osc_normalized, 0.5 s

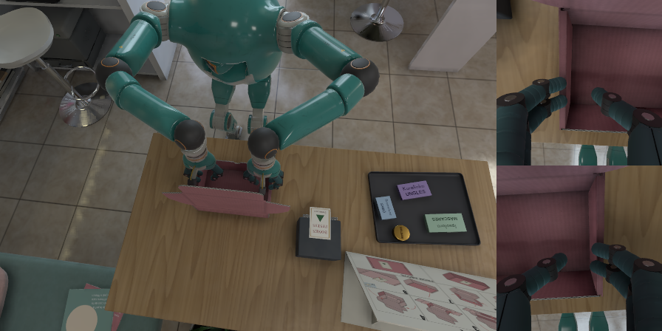R 585 26 91, 10 -2 -99, 4 -100 2, 27, tips 0 -23 145, 12 22 146, -12 20 146. L 577 207 93, 8 1 -100, 5 -100 -1, 28, tips 0 23 145, 12 -23 147, -12 -22 145. Base. Camera 832 247 891, -35 -11 -93, -17 98 -5

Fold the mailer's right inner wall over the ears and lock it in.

[-0.002, 0.001, 0.096, 0.000, 0.000, 0.000, 0.54, 0.000, 0.000, 0.000, 0.000, 0.000, 0.000, 0.000, 0.002, -0.001, -0.001, 0.001, 0.098, 0.000, 0.000, 0.000, 0.54, 0.000, 0.000, 0.000, 0.000, 0.000, 0.000, 0.000, 0.000, 0.000, 0.000, 0.000, 0.000]
